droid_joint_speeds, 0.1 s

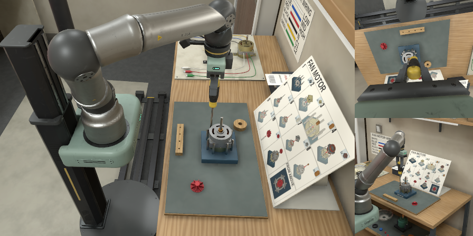R joints -99 -41 -71 115 -39 83 -138, 407 -20 258, 0 0 -100, 5 100 0, 31. Torso joints 471. Base. Camera 342 -717 802, -5 72 -69, 100 5 -2

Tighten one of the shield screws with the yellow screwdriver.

[0.22, 0.60, -0.24, -0.05, 0.51, -0.31, 1.47, 0.80, -0.001, 0.000, 0.000, 0.00]
